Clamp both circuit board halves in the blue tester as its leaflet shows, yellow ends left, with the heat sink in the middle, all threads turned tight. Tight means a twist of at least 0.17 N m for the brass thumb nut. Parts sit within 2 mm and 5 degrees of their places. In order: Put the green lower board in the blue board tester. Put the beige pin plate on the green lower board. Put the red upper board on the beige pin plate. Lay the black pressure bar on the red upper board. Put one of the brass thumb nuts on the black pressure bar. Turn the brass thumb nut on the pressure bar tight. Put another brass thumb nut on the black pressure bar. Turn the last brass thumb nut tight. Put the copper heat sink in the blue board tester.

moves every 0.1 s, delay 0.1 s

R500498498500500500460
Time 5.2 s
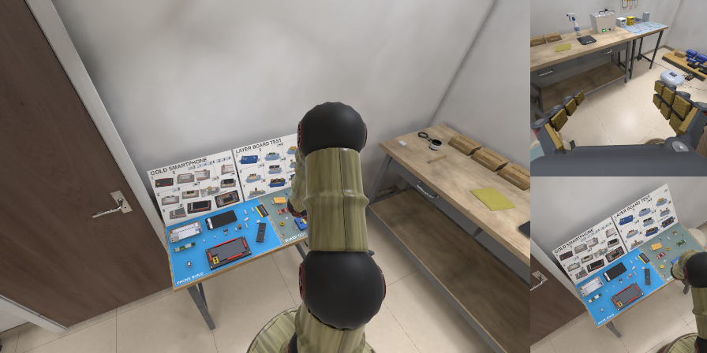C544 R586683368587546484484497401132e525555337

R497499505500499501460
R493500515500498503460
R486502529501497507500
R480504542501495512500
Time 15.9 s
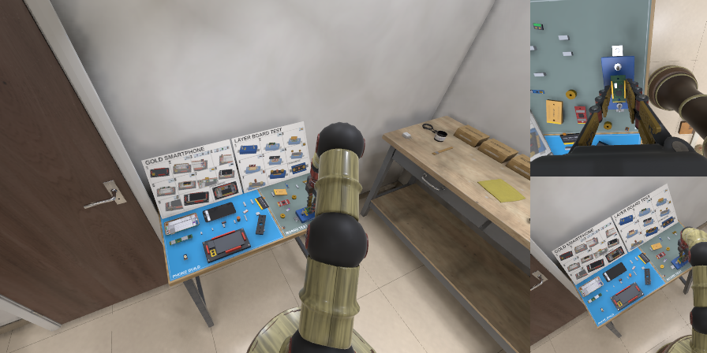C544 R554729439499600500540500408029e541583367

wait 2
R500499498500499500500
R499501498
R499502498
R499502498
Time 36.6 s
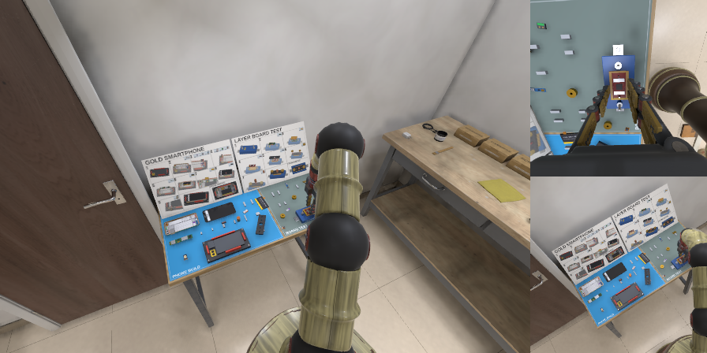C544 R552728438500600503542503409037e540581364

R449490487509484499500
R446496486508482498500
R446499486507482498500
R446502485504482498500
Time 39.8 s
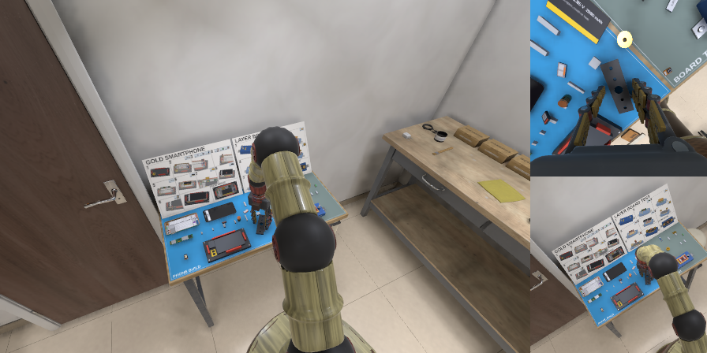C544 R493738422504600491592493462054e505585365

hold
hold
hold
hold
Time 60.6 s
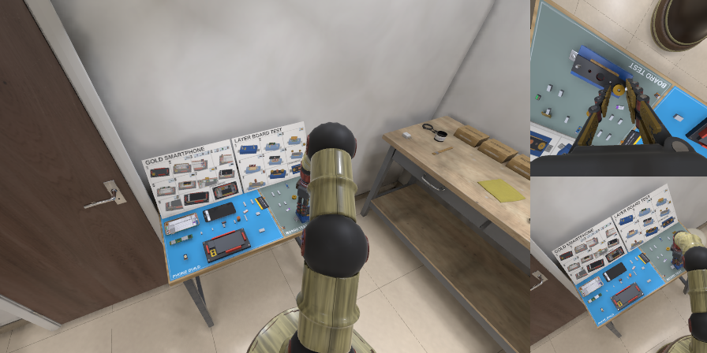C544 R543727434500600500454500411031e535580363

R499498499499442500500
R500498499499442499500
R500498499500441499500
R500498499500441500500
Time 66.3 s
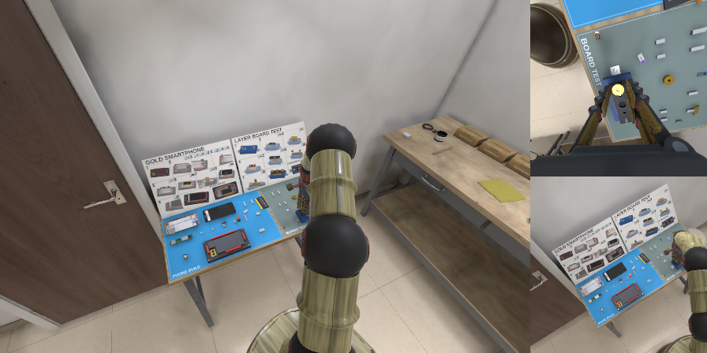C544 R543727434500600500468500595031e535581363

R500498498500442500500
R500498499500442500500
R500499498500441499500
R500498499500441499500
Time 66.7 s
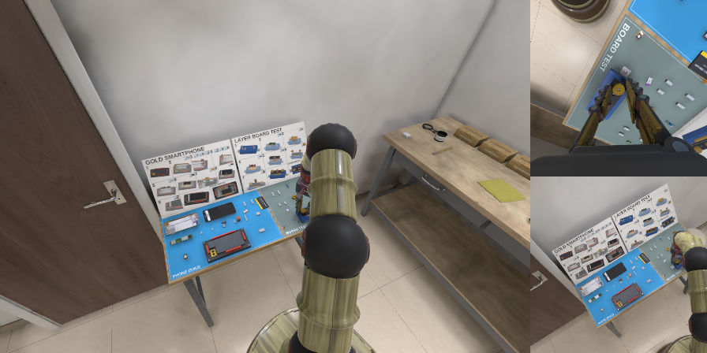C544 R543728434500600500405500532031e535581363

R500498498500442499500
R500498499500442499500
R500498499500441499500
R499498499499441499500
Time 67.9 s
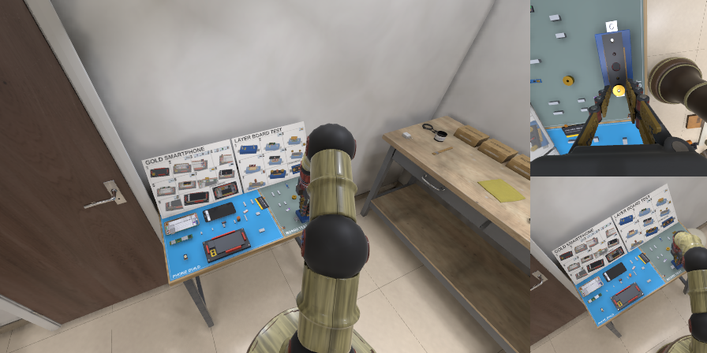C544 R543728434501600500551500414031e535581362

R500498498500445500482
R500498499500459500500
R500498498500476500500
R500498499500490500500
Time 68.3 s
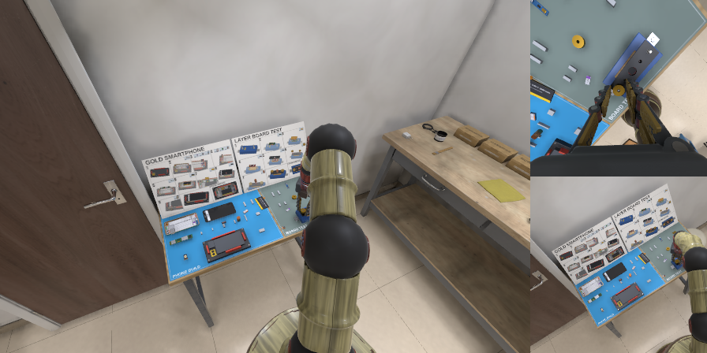C544 R543728434500600500593500463030e535581363

hold
hold
Re499498507
hold
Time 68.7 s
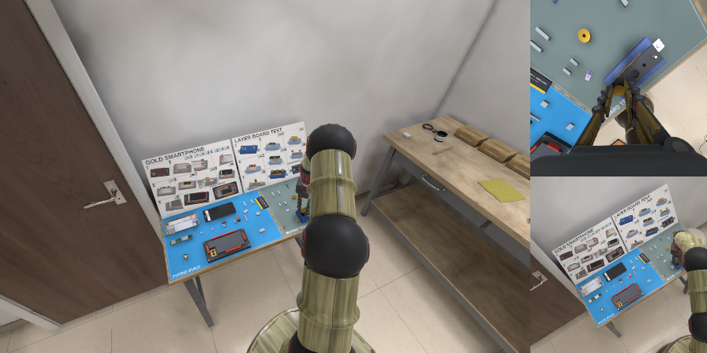C544 R543728434500600500595500468023e535581363

hold
hold
R500498498500523500500
R500498498500546500500
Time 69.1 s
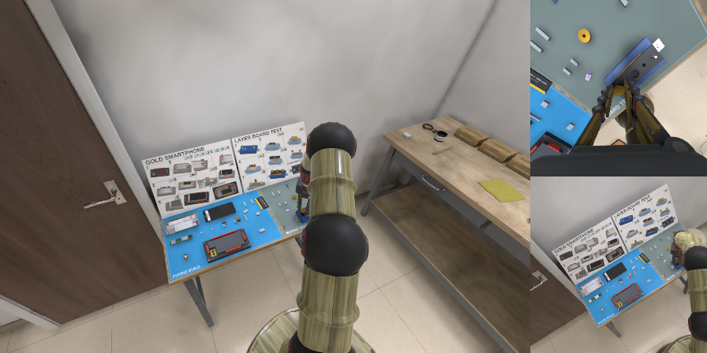C544 R543728434500600500594500466022e535581363

R500498498501559500500
R500498498501559500500
R500498498500559500500
R500498498500560501500
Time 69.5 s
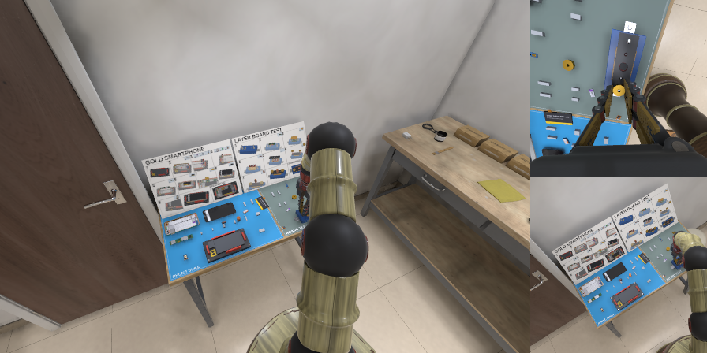C544 R543728434501600500551500414022e535580363

R500498498500560501500
R500498498501560501500
R499498499501560500500
R499498499501560501500
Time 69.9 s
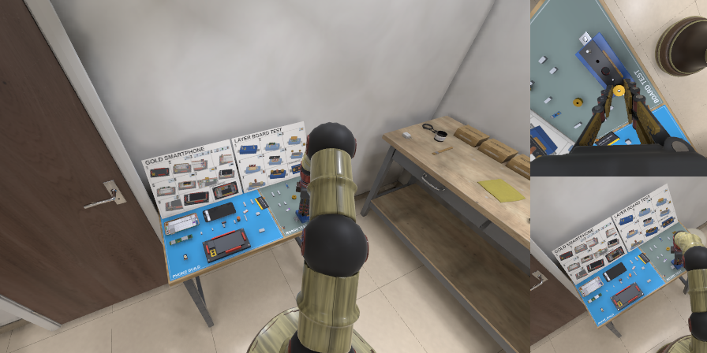C544 R543728434500600500462500408022e535581363

R499498499501559501500
R499498499501559501500
R499498499500560501500
R499498500500560501500
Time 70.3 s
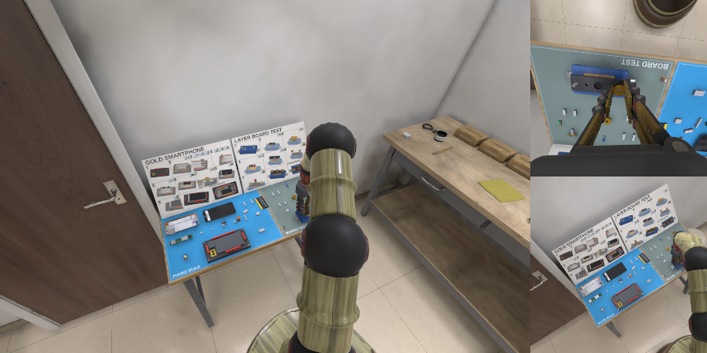C544 R543728434501600500406501465022e534581363

R499498500501560501500
R500498500501559501500
R500498500501559501500
R500498500501560501500
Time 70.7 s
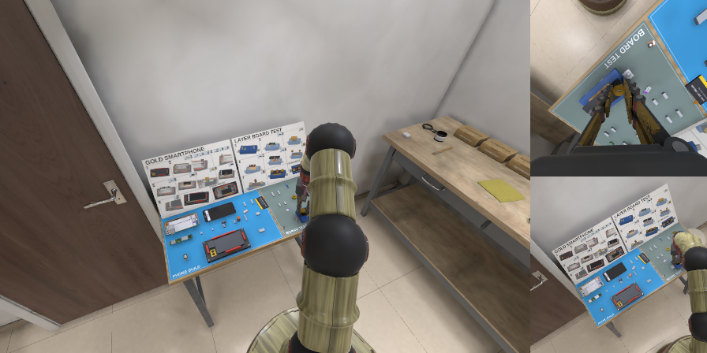C544 R543728434500600499411501545022e535581363

R500498500501560500500
R500498500501560500500
R500498500502560500500
R500498500502560500500
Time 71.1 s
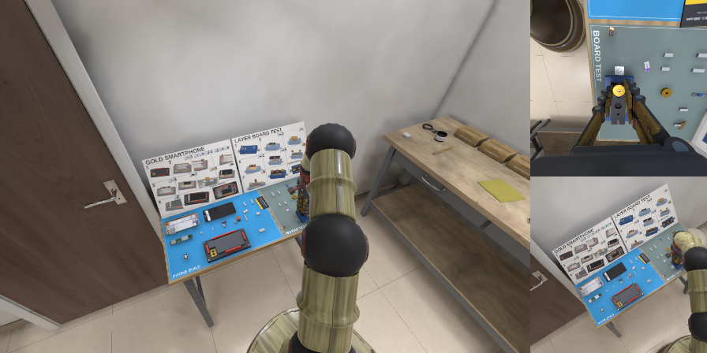C544 R543728434500600499473501596022e535581363

R500498500501559500500
R501498500501559500500
R501498500501560500500
R501498500501560500500
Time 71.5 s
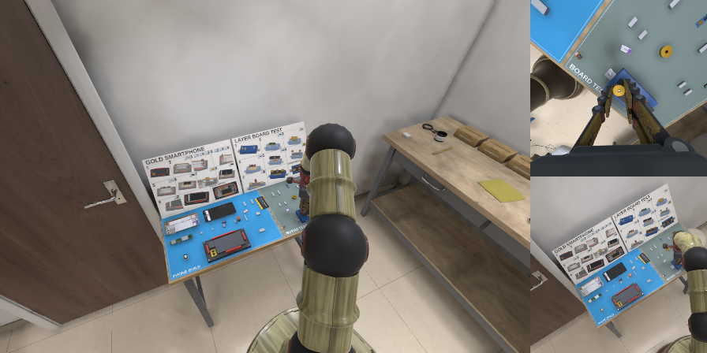C544 R543728434500600499552501585022e535581363

R501498499502560500500
R501498499502557500510
R501498499501542500509
R501498499500523500500
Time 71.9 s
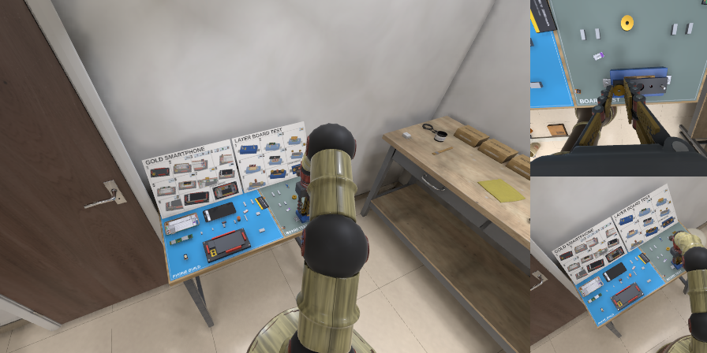C544 R543728434500600500598500522022e535581363

R501497499500504500500
R501497499501489500500
R500498498500469499500
R499499497500452499500
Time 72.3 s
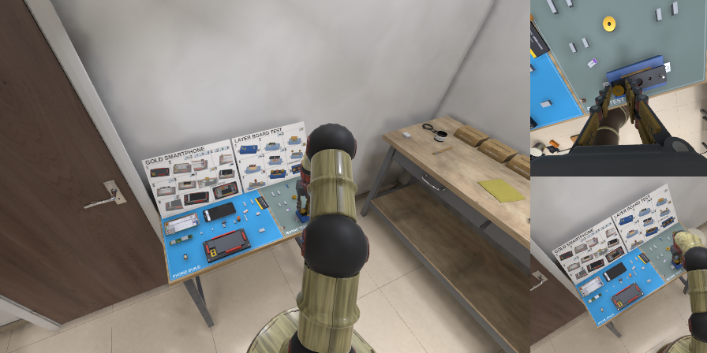C544 R543728434500600500598500521031e535581362

R499499498500443499500
R500498498500442500500
R500498499499442500500
R500498499499441500500
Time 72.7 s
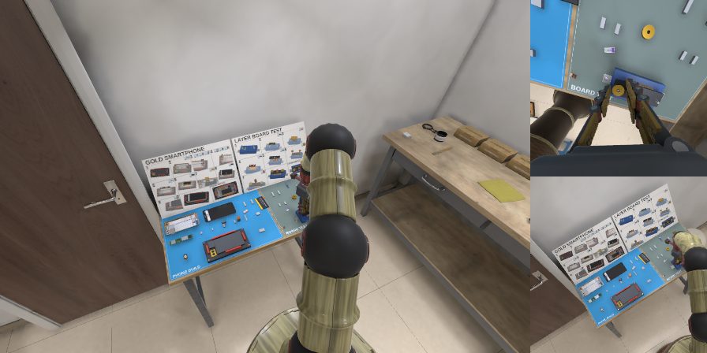C544 R543728434500600500563500577031e535581363

R500498499500441499500
R500498498500441499500
R500498498500442500500
R500498498500442500500
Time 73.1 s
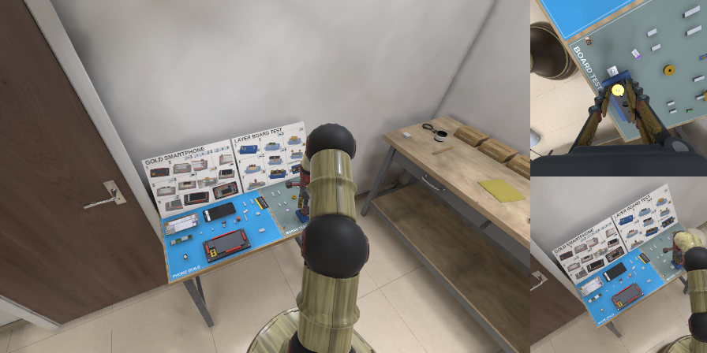C544 R543728434501600500487500599031e534581362

R500498499500442500500
R500498499500441499500
R500498499500441499500
R500498498500441499500
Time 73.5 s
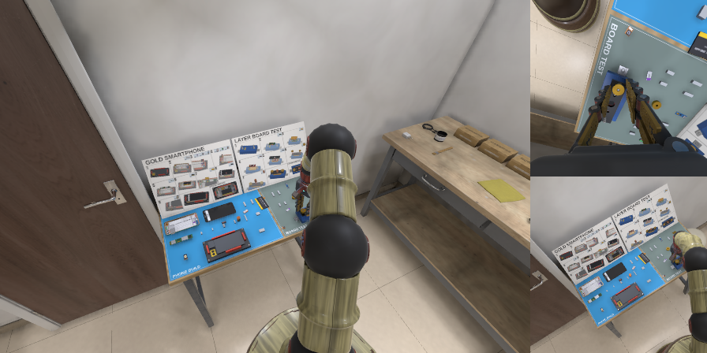C544 R543728434500600500414500551031e535581363

R500498498499442500500
R500498498499442499500
R500498499500442499500
R500498499500441500500
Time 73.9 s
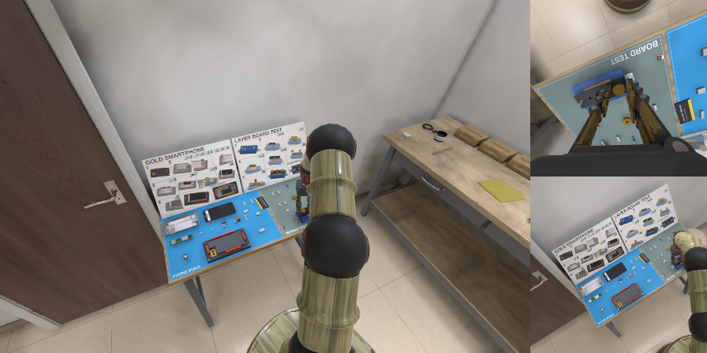C544 R543728434501600500404500473031e534581363

R500498499500441500500
R500498499500441500500
R500499498500442499500
R500498498500442499500
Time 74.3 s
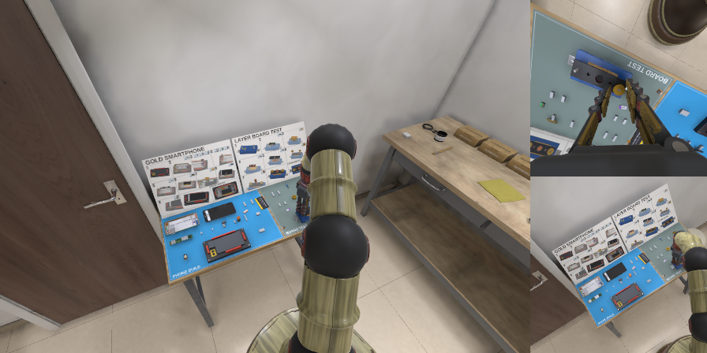C544 R543728434500600500445500416031e535581363

R500498498500442499500
R500498499500441500500
R500498499500441500500
R500498499500441500500
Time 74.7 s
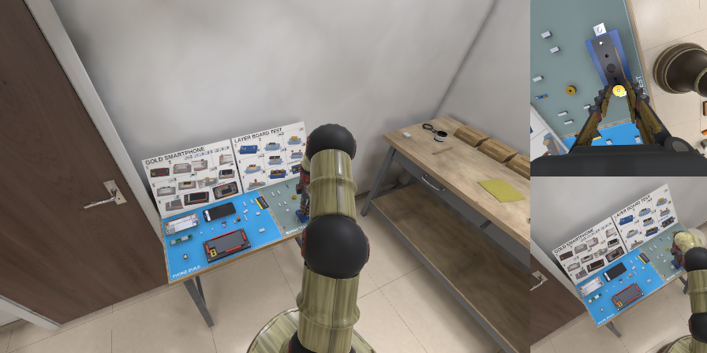C544 R543728434500600500532500405031e535581363

R500498498500442499500
R499498498500445499482
R499498499500459499500
R500498499500476500500
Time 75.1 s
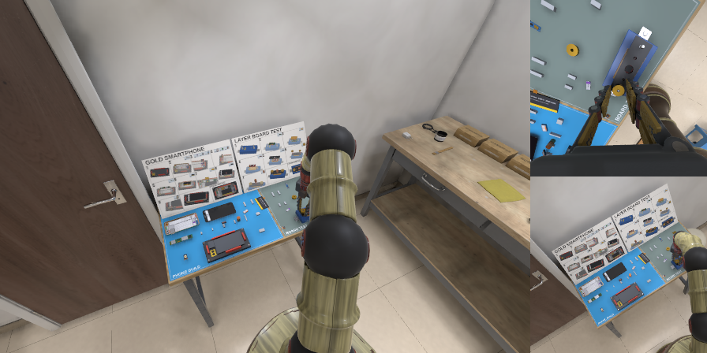C544 R543728434500600500585500448031e535581362

R500498499500490500500
hold
hold
hold
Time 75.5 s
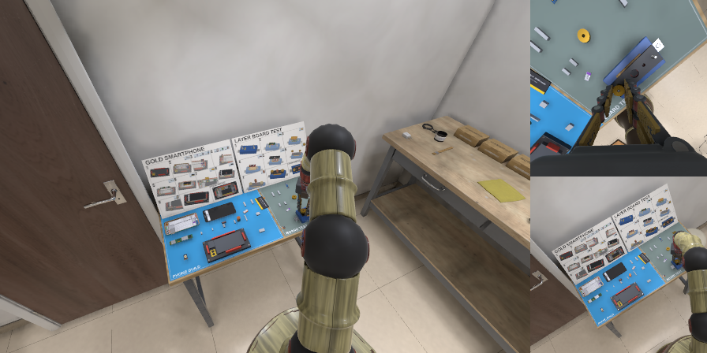C544 R543728434501600500595499468023e534581363

hold
R500498498500523500500
R500498498501546501500
R500498498501559501500
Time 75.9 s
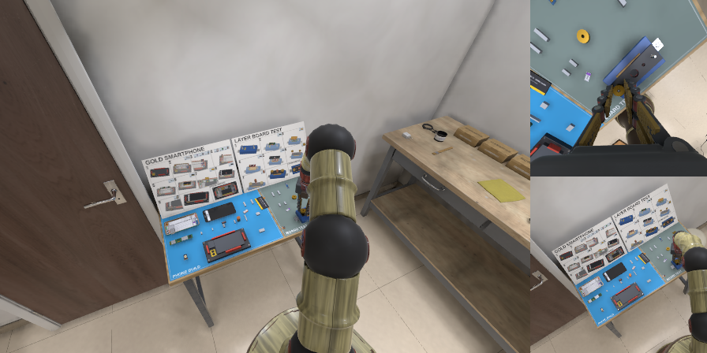C544 R543728434501600500591499459023e534581363

R500498499501559501500
R500498499500559500500
R500498499500560501500
R500498499501560501500
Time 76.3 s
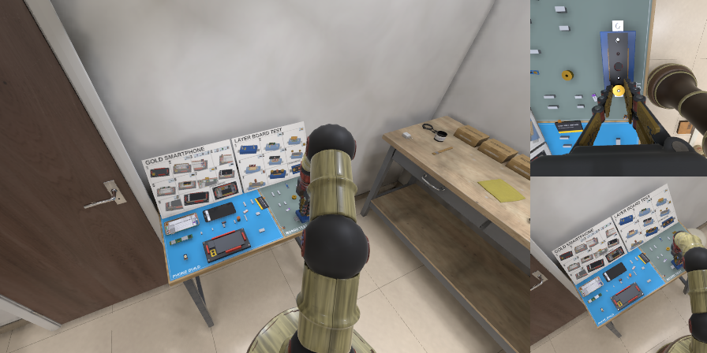C544 R543728434501600500523499403023e535581363

R500498499501560500500
R499498499501559500500
R500498499501559500500
R500498499501560501500
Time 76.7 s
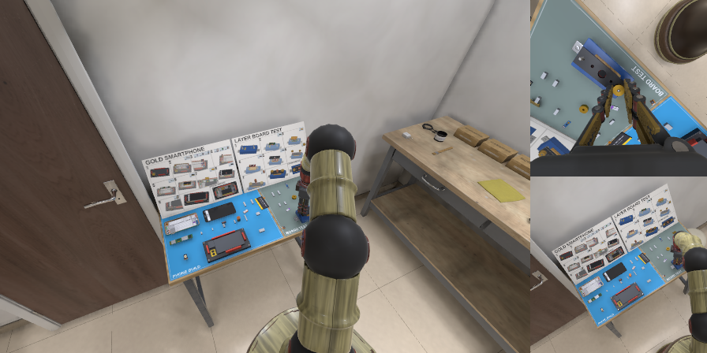C544 R543728434501600500444500417022e535581363

R500498500501560501500
R500498500501560501500
R500498500501559501500
R500498500501559501500
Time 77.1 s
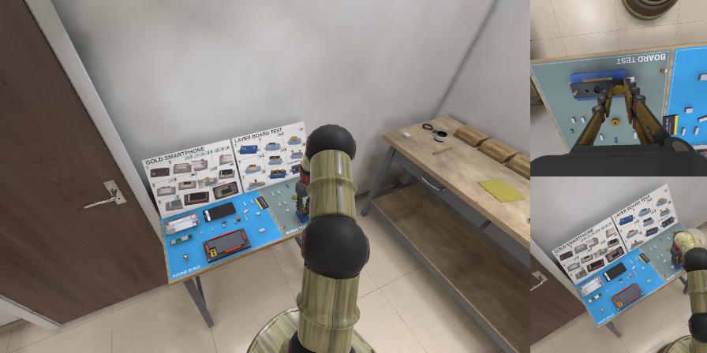C544 R543728434500600500403500475022e535581363

R500498500501560500500
R500498499501560500500
R500498499501560500500
R500498499501559501500
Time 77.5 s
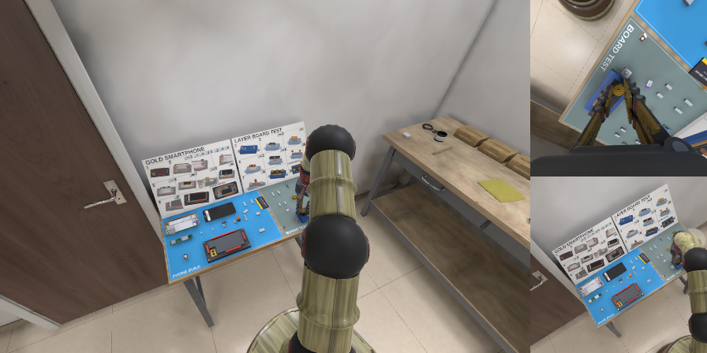C544 R543728434501600499422501562022e535582363

R500498499501559501500
R500498499501560500500
R500498499501560500500
R500498499501560500500
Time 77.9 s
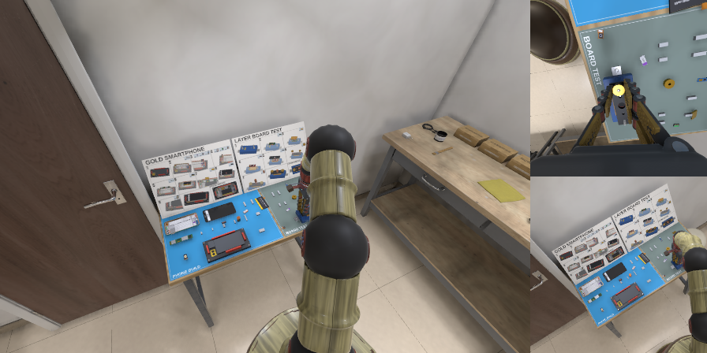C544 R543728434500600499482501598022e535582363

R500498499501559500500
R500498499501559500500
R500498499501560500500
R500498499501560500500
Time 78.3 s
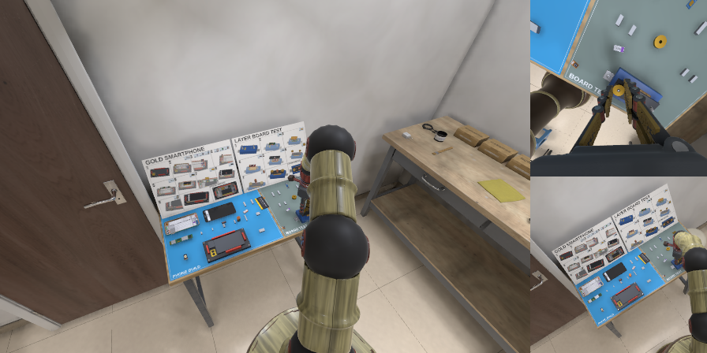C544 R543728434500600499568501574022e535582363

R500498499501557500510
R500498499501541500509
R500498499501523500500
R500497499501504499500
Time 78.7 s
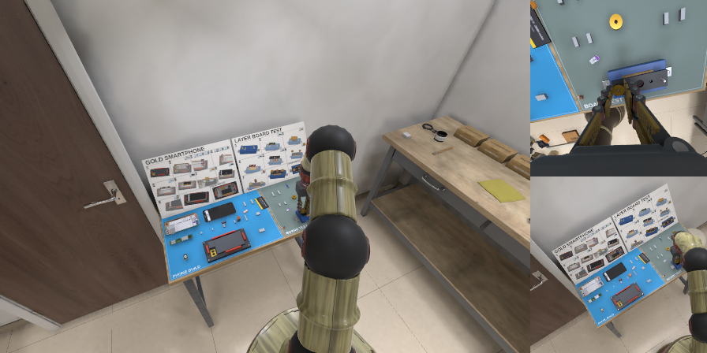C544 R543728434500600499599500515022e535582362

R500497499500489499500
R500498499500468500500
R500499499500451500500
R500498498500442500500
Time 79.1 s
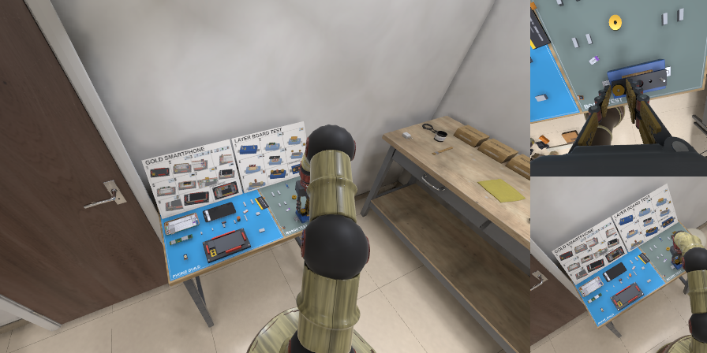C544 R543728434500600500592500539031e535582362

R500498498500440499500
R500498498500440499500
R500498498500440500500
R500498499499440500500
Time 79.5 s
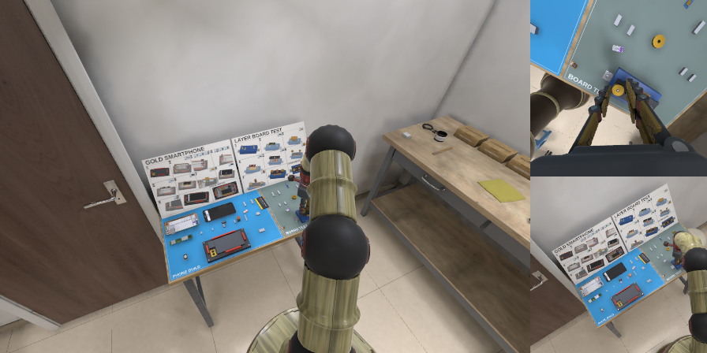C544 R543728434501600500534500594031e535582362

R500498499500439500500
R500498499500439499500
R500498498500440499500
R500498499500440499500
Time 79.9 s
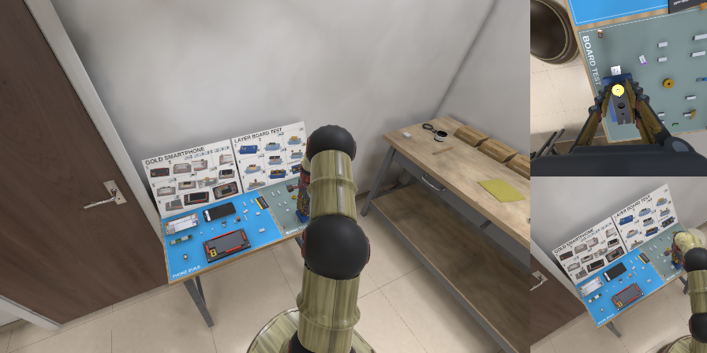C544 R543728434500600500452500588031e535582362

R500498498499440500500
R500498499499439500500
R500498499500440499500
R500498498500440499500
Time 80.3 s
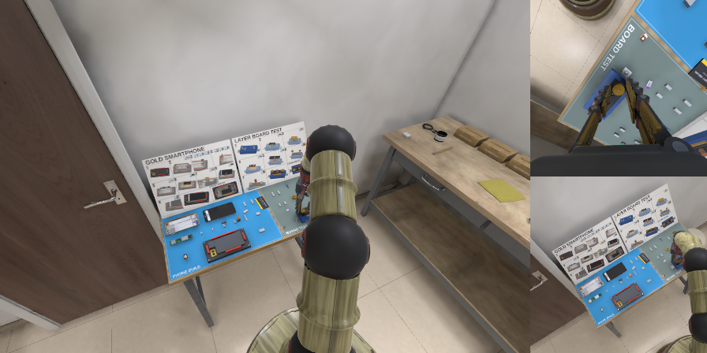C544 R543728434500600500403500524031e535582362

R500498498500440499500
R500497499500439500500
R500498499500442500482
R500498499500458500500
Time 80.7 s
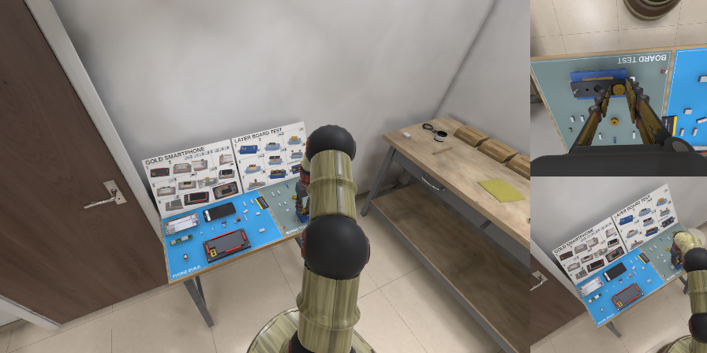C544 R543728434500600500417500444031e535582362

R500498499500476500500
R500498498500490500500
hold
hold
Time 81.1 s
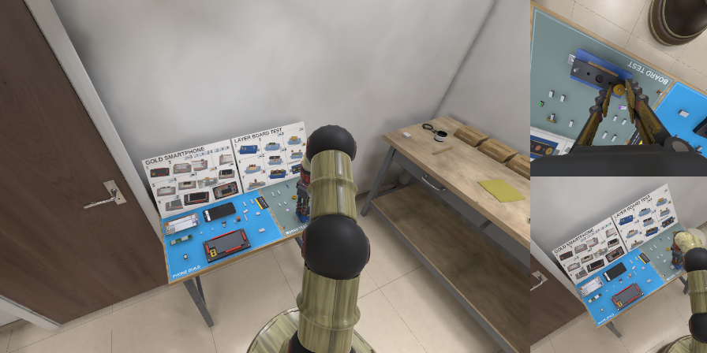C544 R543728434500600500439500421024e535582362

R500498499
hold
hold
hold
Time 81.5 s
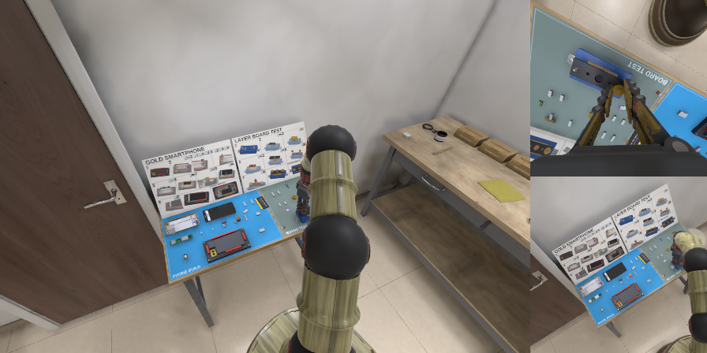C544 R543728434500600500439500421022e535582362

R500498499500521500500
R500498499500542500500
R500498499500554500500
R500498499501554500500
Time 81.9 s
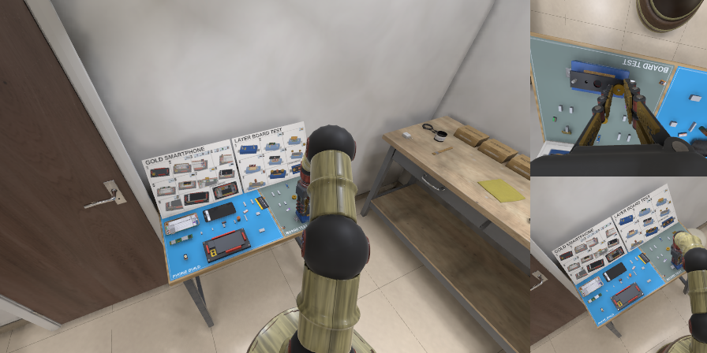C544 R543728434500600499410500456022e535582362

R500498499501554500500
R500498499501554500500
R500498499501554501500
R500498499501554501500
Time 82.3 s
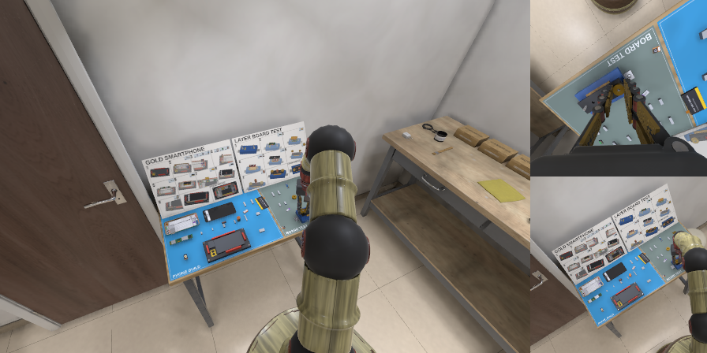C544 R543728434500600500404501529022e535582362

R500498499501554501500
R500498499501554500500
R500498499501554500500
R500498499501554501500
